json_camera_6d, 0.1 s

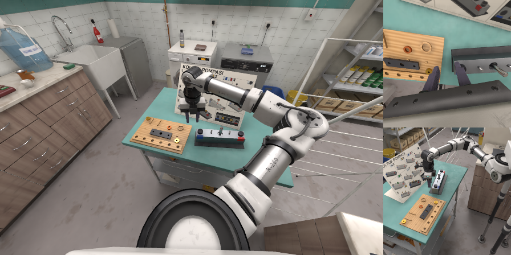R 4 -39 643, 0 66 75, 100 -7 6, 37. Camera 1455, 0 -66 -75
{"arm": {"position": [0.004, -0.039, 0.643], "rotation": [-0.092, -0.744, 0.661, 0.996, -0.070, 0.059], "gripper": 0.037}}

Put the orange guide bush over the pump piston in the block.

{"arm": {"position": [-0.046, -0.038, 0.666], "rotation": [-0.099, -0.745, 0.660, 0.995, -0.069, 0.071], "gripper": 0.037}}
